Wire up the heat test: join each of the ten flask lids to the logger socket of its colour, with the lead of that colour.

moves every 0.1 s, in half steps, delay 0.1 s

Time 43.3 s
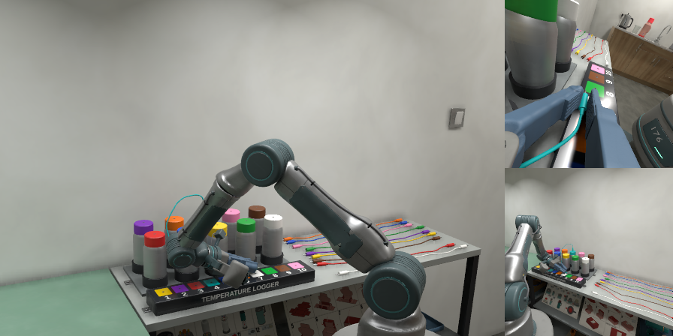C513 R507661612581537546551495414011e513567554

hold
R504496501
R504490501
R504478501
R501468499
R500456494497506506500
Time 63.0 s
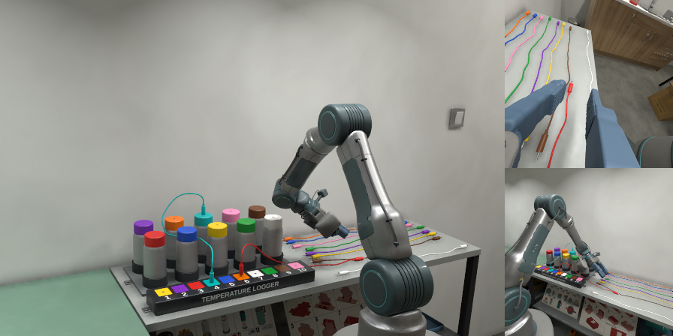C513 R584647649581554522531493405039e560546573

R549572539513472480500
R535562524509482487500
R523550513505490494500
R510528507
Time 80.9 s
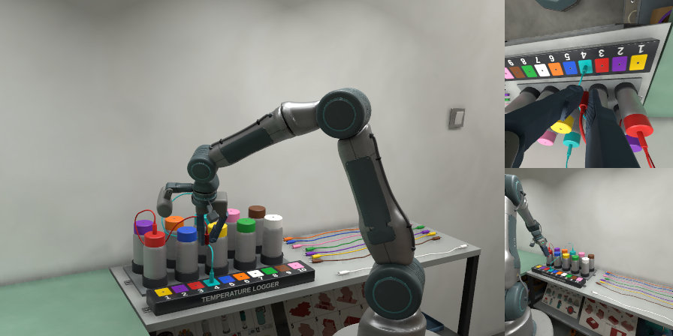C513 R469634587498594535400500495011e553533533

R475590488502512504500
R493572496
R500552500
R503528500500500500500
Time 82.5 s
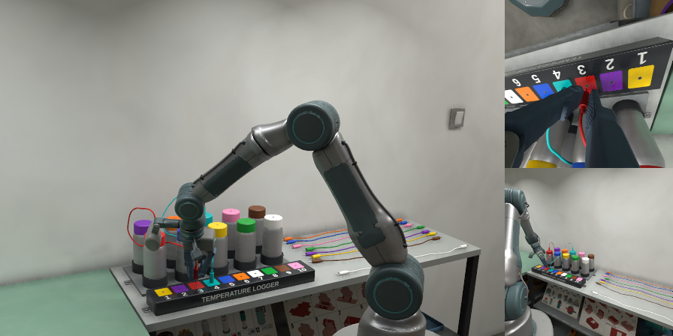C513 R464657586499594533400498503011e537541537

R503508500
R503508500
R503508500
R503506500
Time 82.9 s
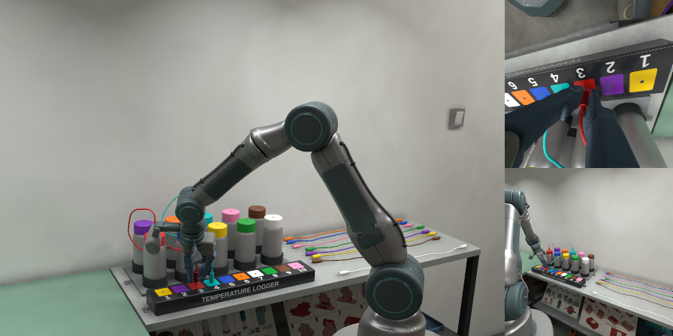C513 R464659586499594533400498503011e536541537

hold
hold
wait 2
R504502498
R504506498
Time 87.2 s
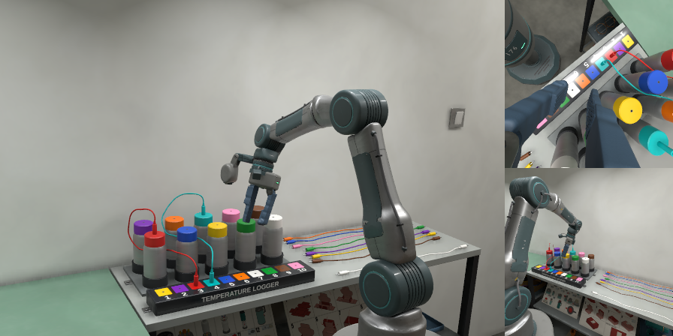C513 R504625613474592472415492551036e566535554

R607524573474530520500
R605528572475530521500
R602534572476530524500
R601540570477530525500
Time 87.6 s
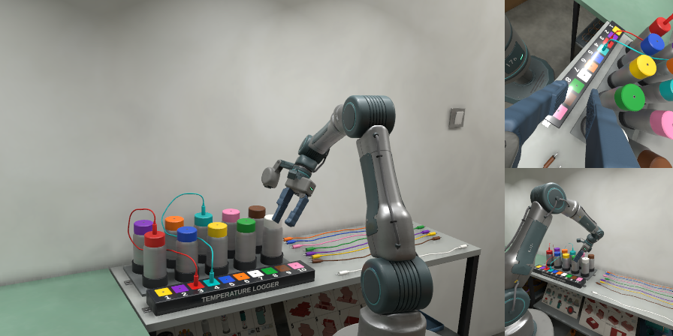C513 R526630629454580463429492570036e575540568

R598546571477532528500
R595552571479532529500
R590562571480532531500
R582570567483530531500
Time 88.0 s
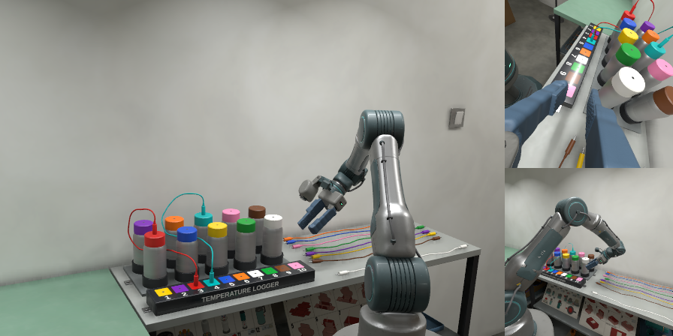C513 R547640644430562464449493585036e589551586

R569576558484528529500
R550578546488524525500
R527572533492516517500
R505558515496510510500
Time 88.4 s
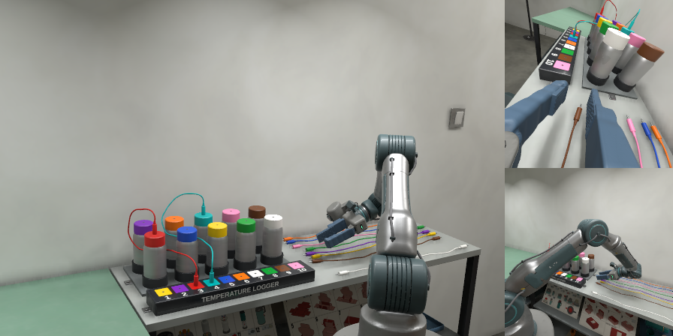C513 R562656657413542473468494595036e603570601

R496538504
R496516499
hold
hold
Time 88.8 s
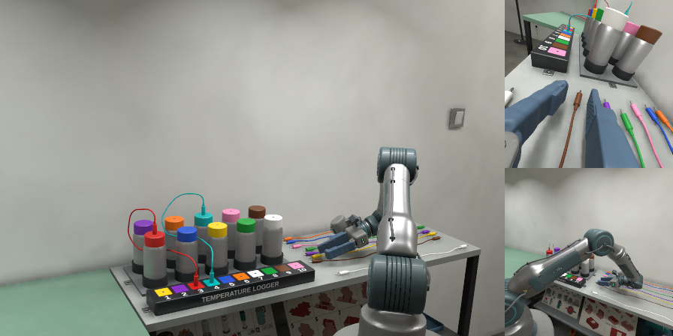C513 R563665660410537476472495596036e605578606

hold
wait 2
R497498494
hold
hold
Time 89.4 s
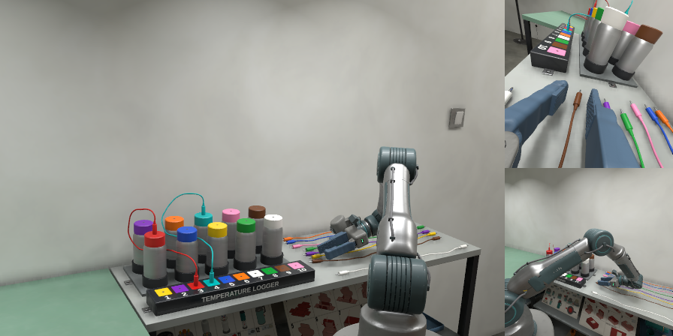C513 R563665659410537476472495596036e605577606

R500496497
hold
R498498496500500500485
R494508489
R488518481
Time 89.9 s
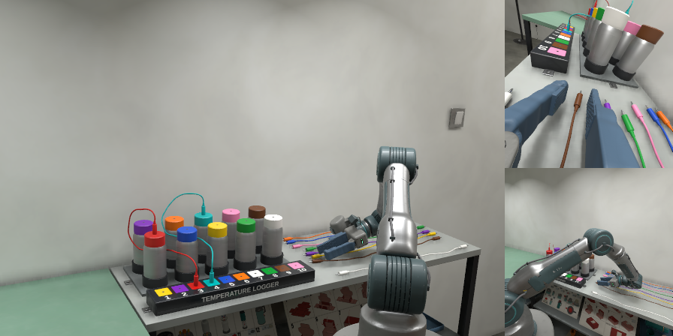C513 R562665659410537476472495596031e605577605

R485520481
R485516487
R487514494
R487514496
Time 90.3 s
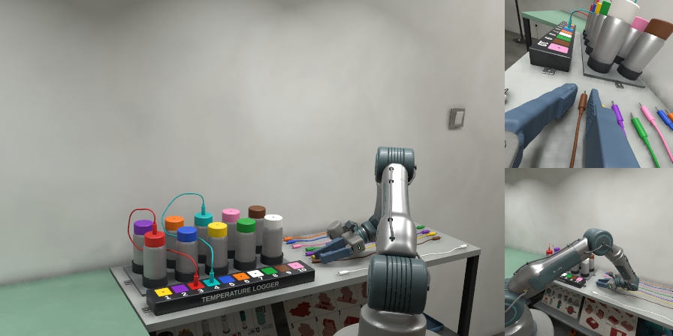C513 R559669656410537476472495596021e604578606

R491508498
hold
R497500497500502500479
hold
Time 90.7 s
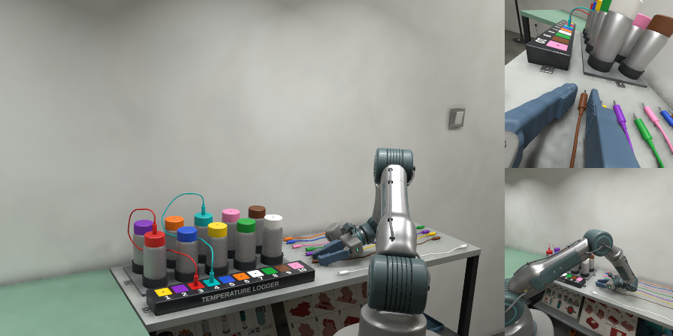C513 R558671656410537476472495596021e603579607

hold
hold
hold
hold
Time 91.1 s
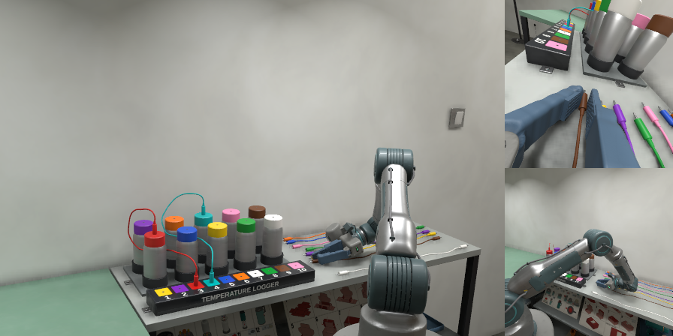C513 R558671656410537477473495596011e603578607

R497478492503496494500
R494452486505490488500
R490426475510478480500
R488418465517468472500
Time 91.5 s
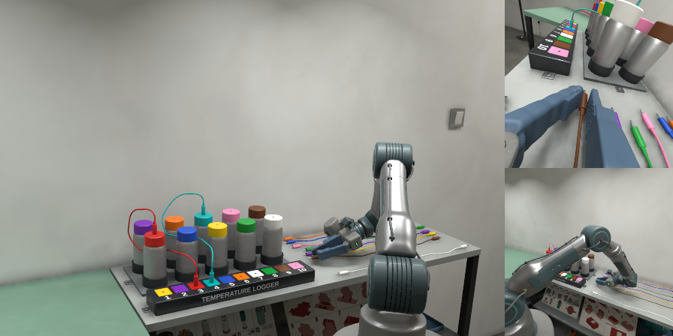C513 R557665655413542474468494595011e602574604

R488420459521462468500
R487426455524460465500
R487434455525458466500
R485440454528458469500
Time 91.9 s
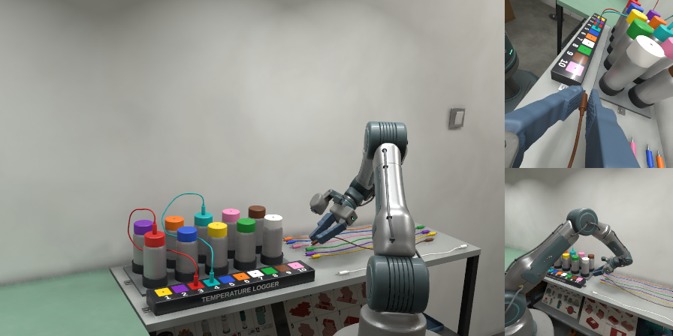C513 R554649646435566462443491582011e592558593

R487446455530460470500
R487448455533460473500
R487450455534460474500
R484454455536458479500
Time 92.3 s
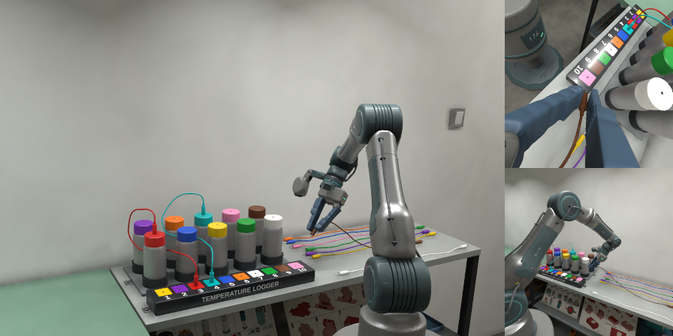C513 R551639638462585464420489559011e583545578

R482462457537458480500
R481468458537460483500
R477476460538460486500
R473484462539458490500
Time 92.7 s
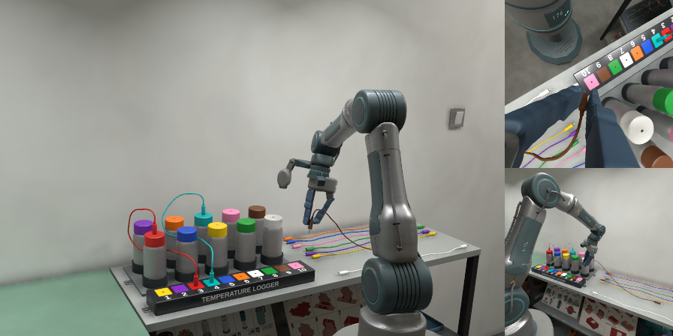C513 R548631629483597480405490530011e578534559

R469498466539458493500
R466508469537458495500
R463518472537456498500
R461526475537454501500
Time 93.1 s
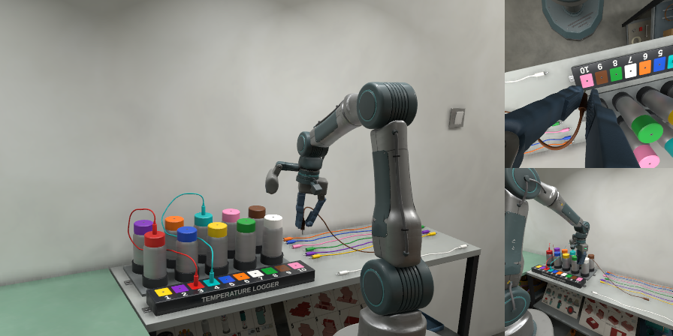C513 R541632623491600504400491497011e578529542

R459536476536454505500
R457546479533456508500
R461560483529462510500
R468570487523468510500
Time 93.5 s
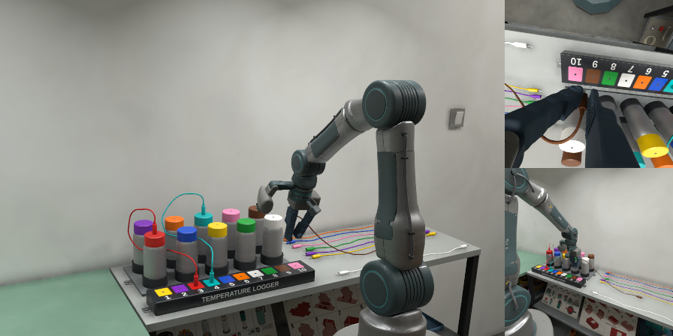C513 R532641619484596524407494463011e579527533

R483568492514480505500
R494552495506492503500
R498528496501498501500
hold
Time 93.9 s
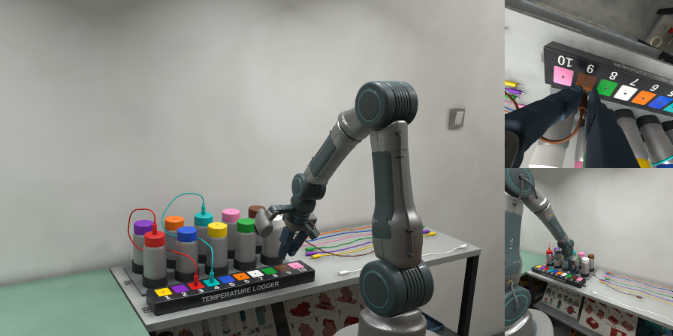C513 R528654617477593530413494451011e576528537

hold
R501498499
hold
hold
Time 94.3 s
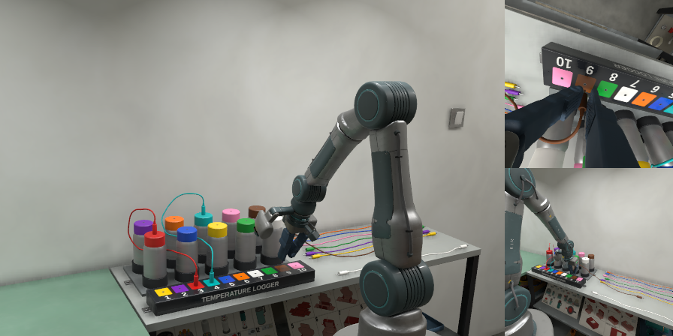C513 R528654617477592530413494451011e576528538

hold
hold
R501508501
R501520501
R501522501501500499500
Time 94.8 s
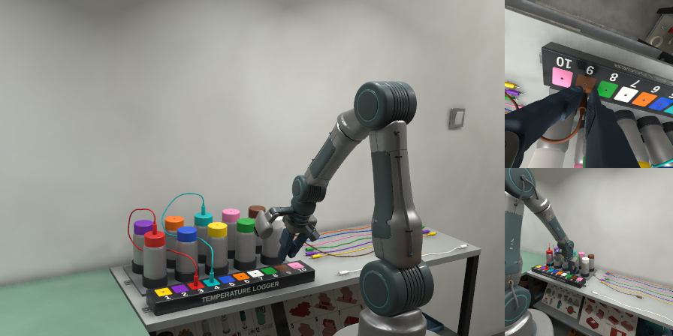C513 R528655617477592530413494451011e576529538

R500514500
R501508499
R501508499
R501510499
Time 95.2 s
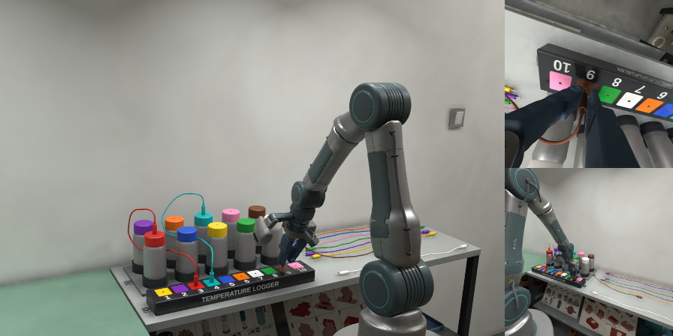C513 R528659618478593531413495451011e574529541

R499510499
hold
R500502497
R500500497
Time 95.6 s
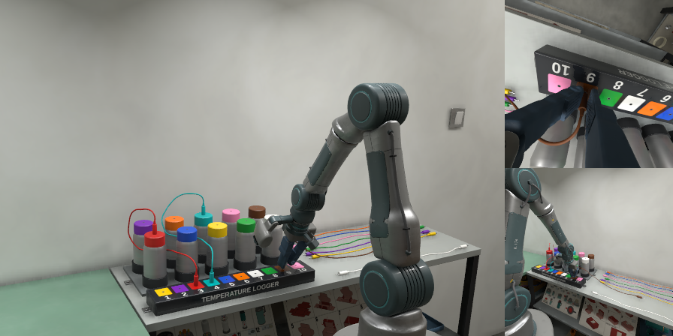C513 R529661618478592531413495451011e573530543

hold
hold
R501500496496500499500
R503502494494498497500
R503506494493498496500
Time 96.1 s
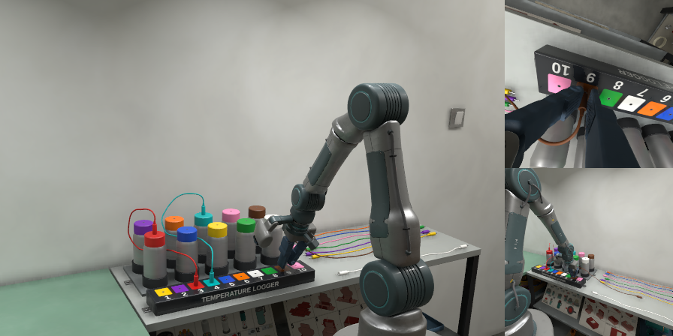C513 R529661618478593530413495451011e573530543

R501510496493500496500
R501514496
R501518496
R501520496
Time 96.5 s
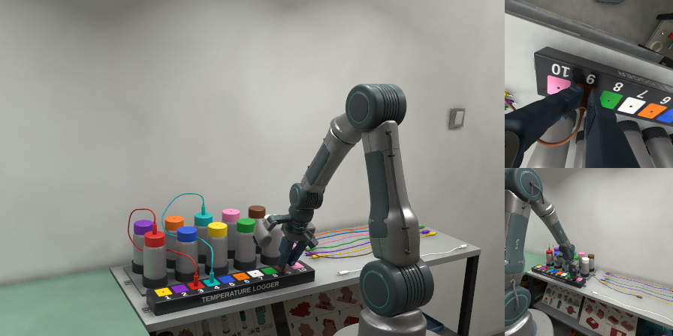C513 R529662618480594527413495451011e572530545

R501522496
hold
hold
R501512496
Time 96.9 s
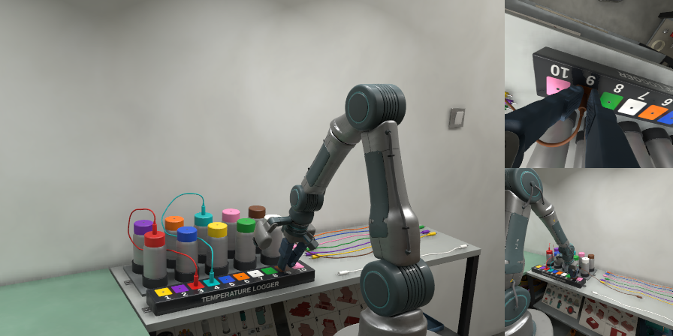C513 R529662618479594529413496451011e572531545

R501504496
R501498496
R501494496
hold
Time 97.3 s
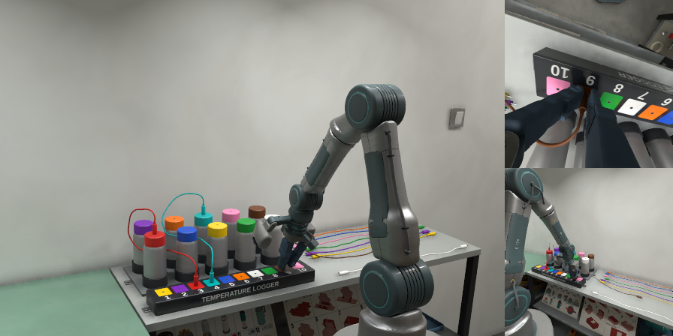C513 R529662618480594527413495451011e572531545

hold
R501494499500500500511
hold
hold
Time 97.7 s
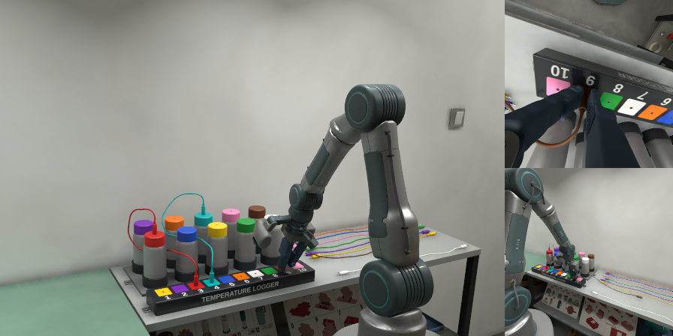C513 R529662618480595526413495451011e572531545

hold
hold
R498498496
R498494490
R506476481499496499500
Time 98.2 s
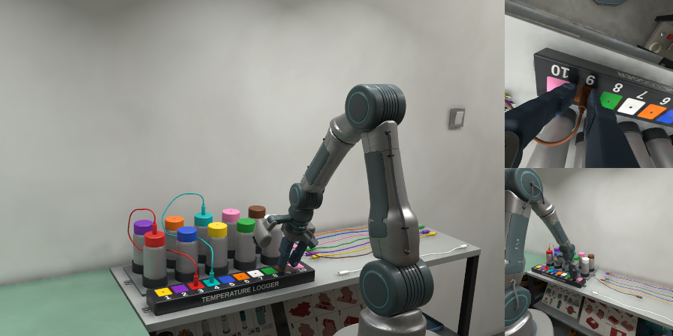C513 R529662617480594526413495451022e572530544

R514450475496494499500
R525418482488484495500
R529394494480472490514
R536388517474462484500
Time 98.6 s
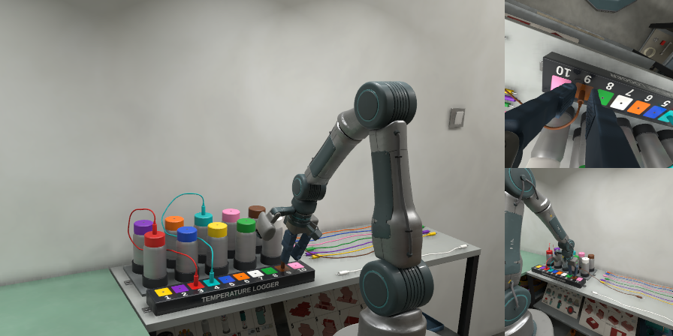C513 R531652613480596522416495446022e577528536

R545398533471456479500
R559420548468454473500
R571440556470454470500
R582462561473456467500
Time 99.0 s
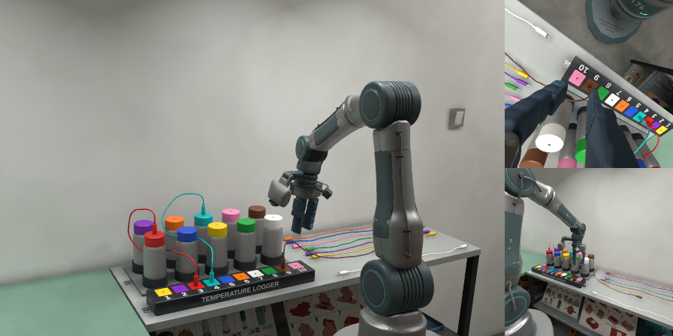C513 R540632619491600498434493425036e578529540

R592476565476456464500
R598494568478456461500
R600506572483456460500
R603516575487456458500
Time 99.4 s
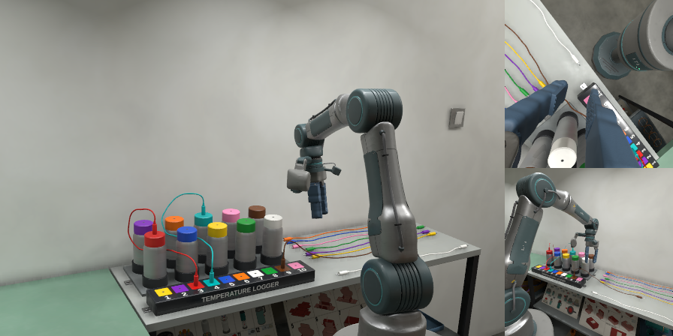C513 R558626633517597482458490410036e574535558

R604524576490456458500
R601532576494456456500
R600538578497456456500
R598542579501456455500
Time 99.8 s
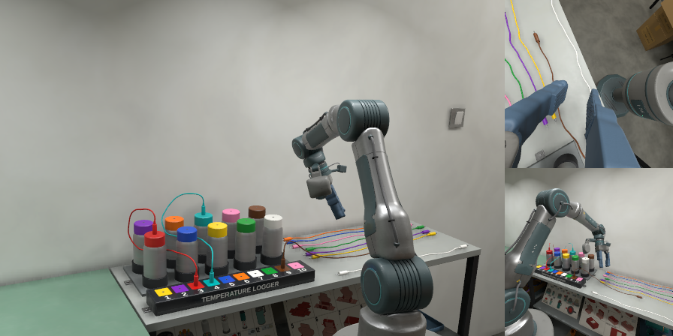C513 R579631648549586484485490402036e571543573

R597546580504456455500
R594552581507456457500
R593558579511456458500
R590564577514458461500
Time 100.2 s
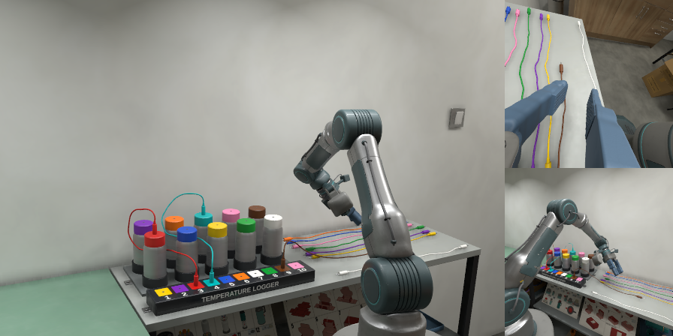C513 R599641665574567503512491401036e570550582

R585568573514460464500
R574570562514466470500
R560570550513472477500
R544560532508480485500
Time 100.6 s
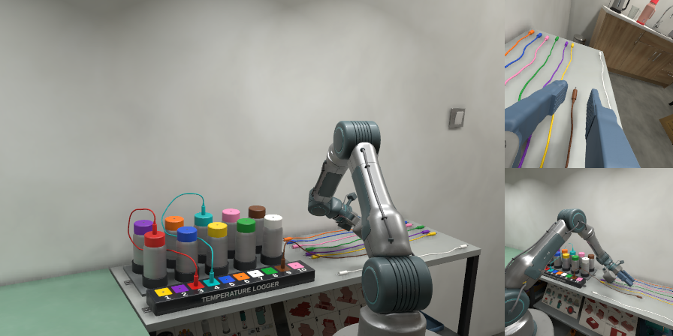C513 R617654679584545529536494407036e573559593

R529550518504488493500
R516528506
hold
hold
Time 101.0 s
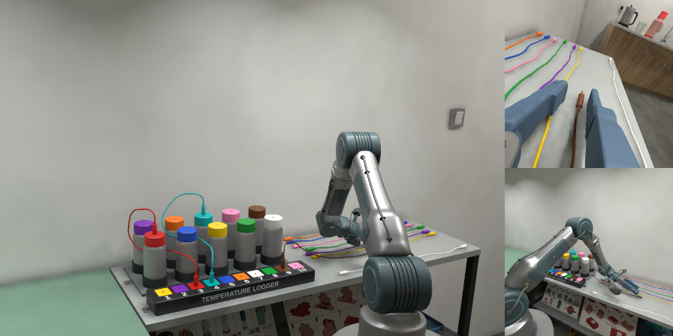C513 R624665685584538538543495410036e576566600

hold
R506510505500498500485
R513520512
R517524511500498500500
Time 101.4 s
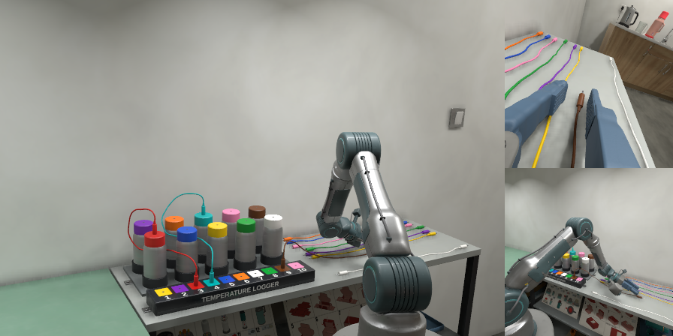C513 R624665685584538539544495410036e576567600

R516518506
R513512504
R510510501
R506506500
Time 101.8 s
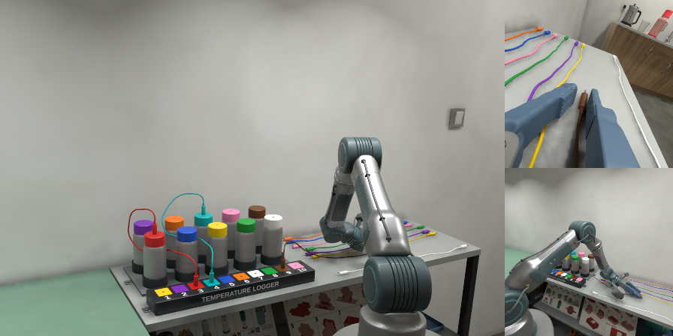C513 R628670687584538540545495411021e578571603

R504502498500498500479
hold
R504502498500500500500
hold
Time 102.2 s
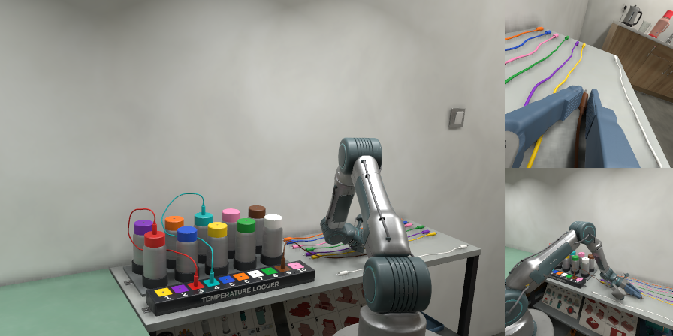C513 R628670687583538541546495411011e578571603

hold
hold
R487484491499502504500
R468462484495506509500
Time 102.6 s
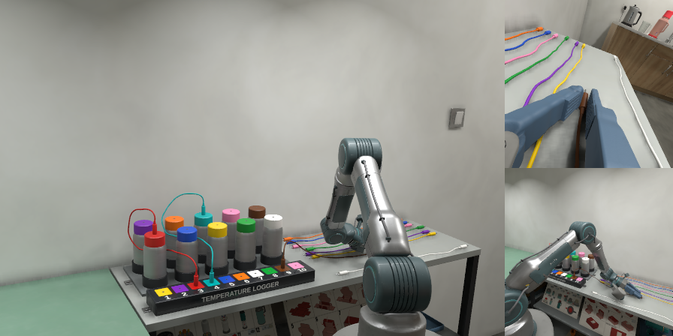C513 R628670687583538540545495411011e578571603

R440434480489510517500
R418424477486516525500
R403418476482520532500
R396420478480522536500
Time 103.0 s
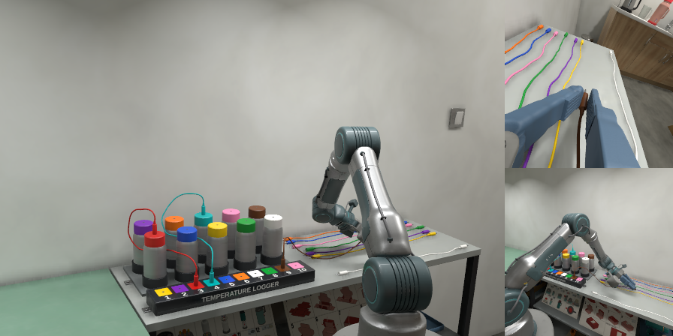C513 R615658684580551530538493408011e574562596

R393420478482522540500
R390424478485524543500
R390424478486524545500
R387426478486524545500
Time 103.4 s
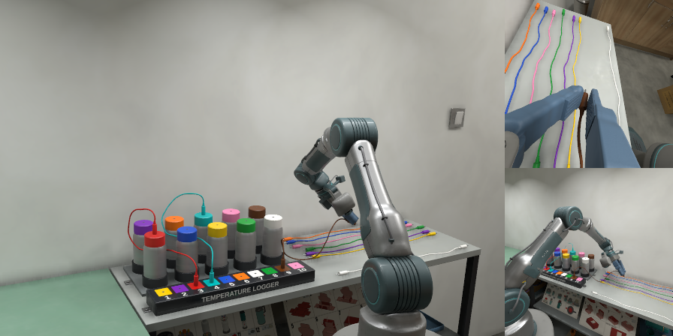C513 R593642680566575511525491404011e570555589

R387426478488524546500
R387426478489526547500
R386428477492526550500
R384430478495526550500
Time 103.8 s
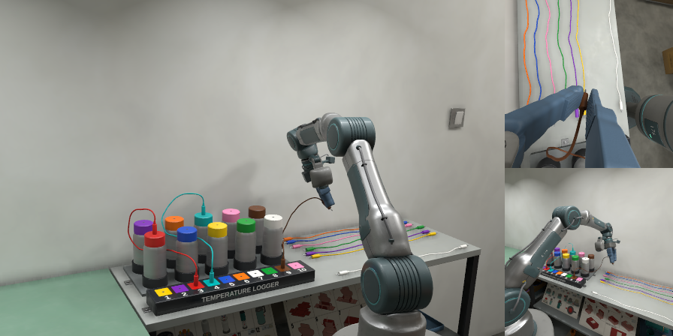C513 R570628676539592495512490401011e568555588

R383430480498526550500
R382434481500526551500
R377440483502528551500
R373448487507530552500
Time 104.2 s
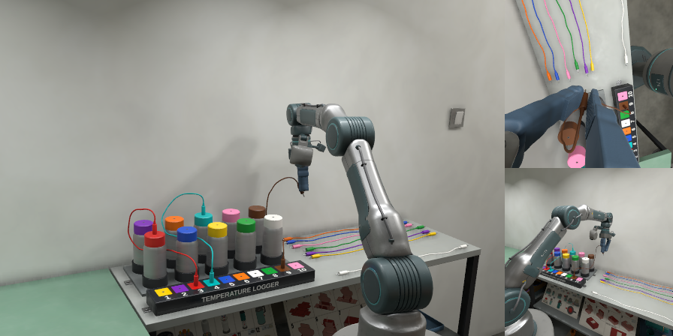C513 R545614673504599491497491400011e567554587

R367468495512530549500
R370494500515530546500
R390530502513526539500
R419554502511518529500
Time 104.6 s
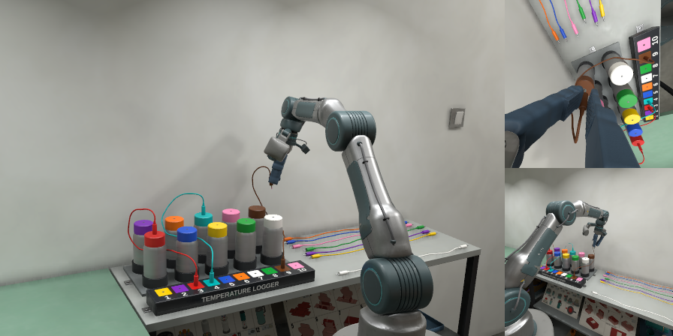C513 R519610672472596501479495402011e566550582

R453560501506510517500
R480552498505506507500
R497530497
R500510497
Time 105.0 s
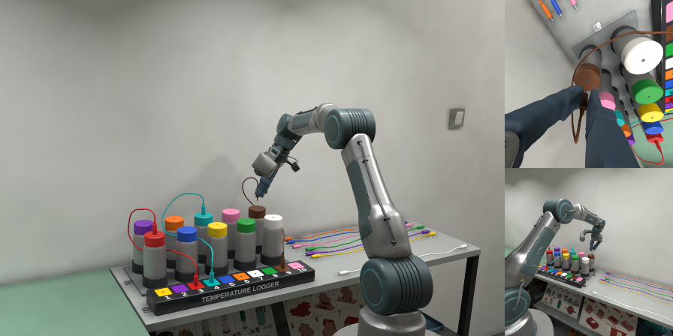C513 R510622673462592508472497404011e565548579

R500498497
hold
hold
R501508496
R500518494
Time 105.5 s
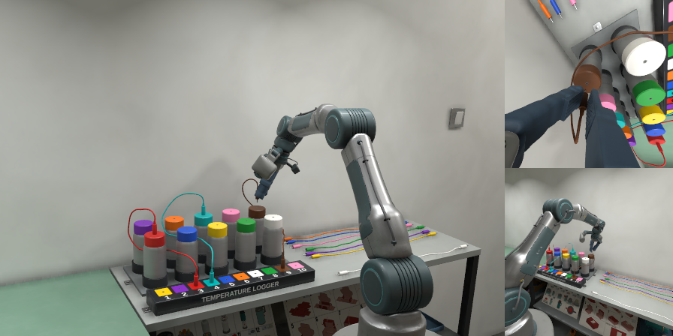C513 R510623673462592508472497404011e565548579

R498520496499500499500
R500514497
R500510497
R500508497
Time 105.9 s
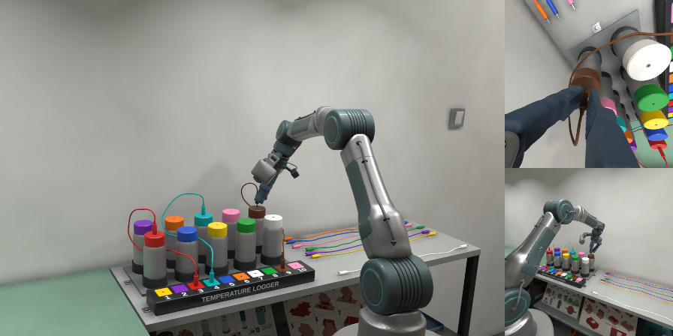C513 R510627673463593507472496404011e565549580

R500508497
R500510497
R500508497
hold
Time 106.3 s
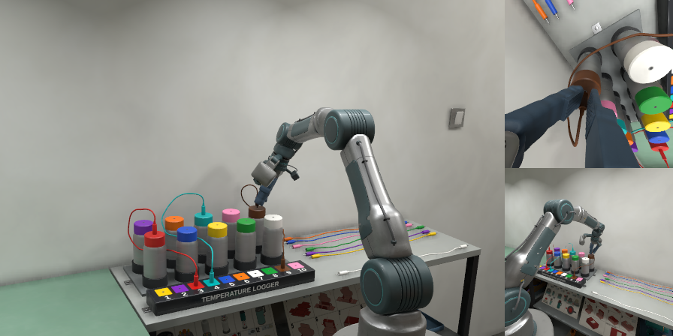C513 R510629673463592508472497404011e565549580

hold
R500506497
R501512496500500497500
R501516496
R501520496
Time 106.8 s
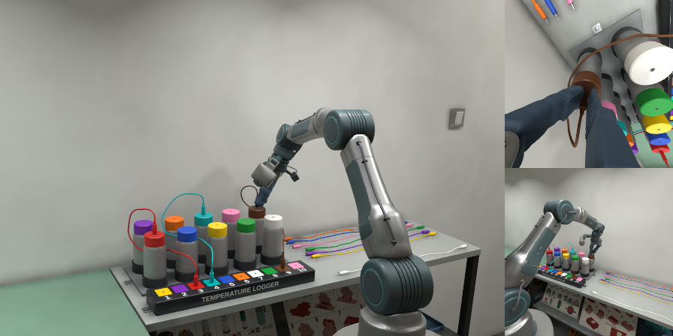C513 R510629673463593508472497404011e565549580

R501524496497500497500
R501522496
R501522496
hold
